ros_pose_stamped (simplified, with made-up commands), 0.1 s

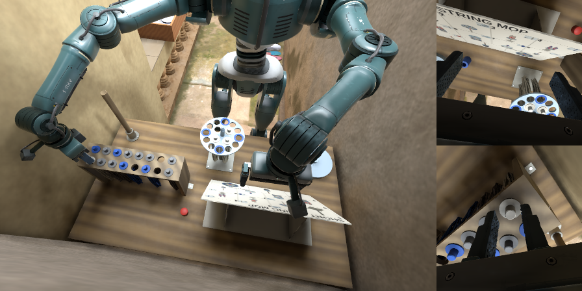R 554 -519 224, -1 1 -100, -46 -89 0, 29. L 609 58 373, 0 1 -100, 1 -100 -1, 110. Base. Camera 778 -46 841, -48 -6 -87, -15 99 2
right_pose: {position: {x: 0.5537, y: -0.5189, z: 0.2240}, orientation: {x: -0.972, y: 0.236, z: 0.007, w: 0.003}}
right_gripper: {position: 0.0293}
left_pose: {position: {x: 0.6085, y: 0.0584, z: 0.3732}, orientation: {x: -1.000, y: -0.005, z: -0.001, w: 0.004}}
left_gripper: {position: 0.1100}
base: {forward: 0.0000, left: 0.0000, turn_left: 0.000}

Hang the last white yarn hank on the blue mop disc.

right_pose: {position: {x: 0.5547, y: -0.5193, z: 0.2129}, orientation: {x: -0.972, y: 0.236, z: 0.007, w: 0.003}}
left_pose: {position: {x: 0.6083, y: 0.0585, z: 0.3733}, orientation: {x: -1.000, y: -0.005, z: -0.001, w: 0.004}}
base: {forward: -0.0001, left: 0.0000, turn_left: 0.000}
